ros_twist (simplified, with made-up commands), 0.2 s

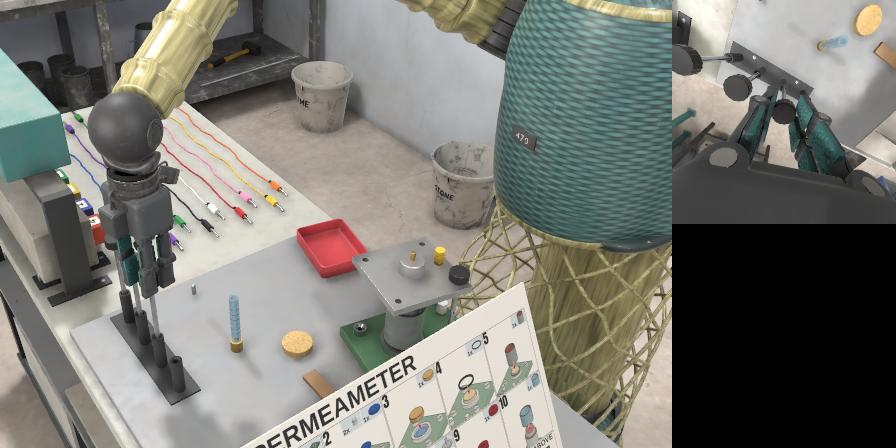R 895 10 204, 0 0 -100, -35 94 0, 26. Base. Camera 1047 772 840, -41 -69 -59, -87 49 4

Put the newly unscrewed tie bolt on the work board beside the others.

twist: {linear: {x: 0.002, y: 0.003, z: -0.026}, angular: {x: 0.00, y: 0.00, z: 0.00}}
gripper: {position: 0.021}
cmd_vel: {linear: {x: 0.000, y: 0.000}, angular: {z: 0.00}}
